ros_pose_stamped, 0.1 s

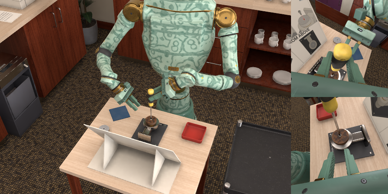R 394 -152 138, 12 69 -71, 98 -18 -1, 23. L 415 -66 246, 17 -82 -55, -98 -21 1, 32. Base. Camera 1627 203 1342, -73 -18 -66, -22 97 -2
right_pose: {position: {x: 0.3937, y: -0.1524, z: 0.1384}, orientation: {x: -0.711, y: -0.591, z: -0.288, w: 0.248}}
right_gripper: {position: 0.0231}
left_pose: {position: {x: 0.4147, y: -0.0655, z: 0.2460}, orientation: {x: 0.685, y: -0.554, z: 0.365, w: 0.300}}
left_gripper: {position: 0.0324}
base: {forward: 0.0000, left: 0.0000, turn_left: 0.000}

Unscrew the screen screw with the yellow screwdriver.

right_pose: {position: {x: 0.3947, y: -0.1527, z: 0.1380}, orientation: {x: -0.711, y: -0.591, z: -0.288, w: 0.248}}
left_pose: {position: {x: 0.4136, y: -0.0660, z: 0.2377}, orientation: {x: 0.729, y: -0.498, z: 0.382, w: 0.273}}
left_gripper: {position: 0.0004}
base: {forward: 0.0000, left: 0.0001, turn_left: 0.000}
